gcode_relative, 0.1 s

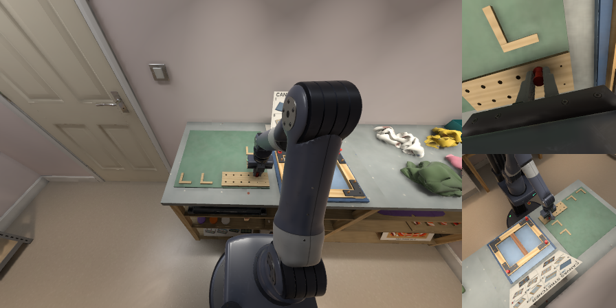R 448 35 37, 0 0 -100, 1 -100 0, 17. Base. Camera 19 155 682, 65 1 -76, 2 -100 0

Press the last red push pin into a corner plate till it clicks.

G91 G1 X-0.2 Y-0.9 Z10.3 A0.0 B0.0 C0.0 S0.0
